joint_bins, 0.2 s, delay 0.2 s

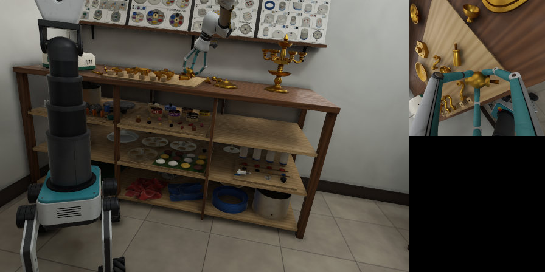R joints 87 130 -114 105 -67 42 -28, 254 -595 878, 48 13 -86, -86 27 -44, 34, tips 0 -15 197, 17 10 199, -31 18 199. Torso joints 377. Base. Camera -1129 -148 1016, 87 -36 -33, -34 -93 10

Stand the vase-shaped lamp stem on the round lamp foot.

128 130 133 126 132 132 137 28 128 128 128 128 128 128 128 128 128 128 128 128 128
